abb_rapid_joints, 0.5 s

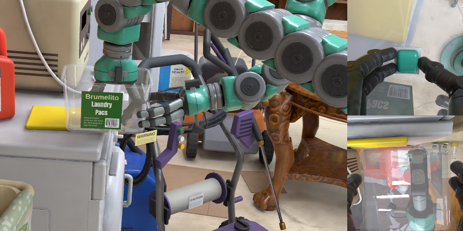R joints -5 11 20 36 -23 -21 -123, 728 -92 952, 94 26 -22, -27 96 0, 119, tips 0 -68 146, 12 67 147, -12 69 147. L joints -13 24 -4 0 4 35 45, 786 -51 931, 3 -4 -100, -92 -40 -1, 25, tips 0 24 144, 12 -18 146, -12 -18 146. Camera 497 1088 1379, 13 -93 -34, -98 -17 9
T_ROB_R: MoveAbsJ [-4.5,10.5,20.1,36.1,-22.9,-21.2,-122.7], vmax, fine, tool0;
T_ROB_R: g_MoveTo 119.2;
T_ROB_R: Set_thumb [0.0,-68.4,146.1];
T_ROB_R: Set_index [11.5,67.1,146.8];
T_ROB_R: Set_middle [-11.5,68.8,146.6];
T_ROB_L: MoveAbsJ [-12.7,24.3,-4.1,-0.3,3.9,35.3,45.2], vmax, fine, tool0;
T_ROB_L: g_MoveTo 25.5;
T_ROB_L: Set_thumb [0.0,24.4,144.2];
T_ROB_L: Set_index [11.5,-18.4,146.2];
T_ROB_L: Set_middle [-11.5,-17.8,145.9];

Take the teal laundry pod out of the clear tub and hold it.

T_ROB_R: MoveAbsJ [-4.5,10.5,20.1,36.1,-23.1,-21.2,-122.7], vmax, fine, tool0;
T_ROB_R: g_MoveTo 104.3;
T_ROB_R: Set_thumb [0.0,-42.0,149.9];
T_ROB_R: Set_index [11.5,43.1,150.8];
T_ROB_R: Set_middle [-11.5,45.1,150.6];
T_ROB_L: MoveAbsJ [-12.7,23.4,-4.0,-0.1,4.2,35.3,45.2], vmax, fine, tool0;
T_ROB_L: g_MoveTo 8.8;
T_ROB_L: Set_thumb [0.0,16.5,141.9];
T_ROB_L: Set_index [11.5,-10.3,144.2];
T_ROB_L: Set_middle [-11.5,-10.6,144.2];
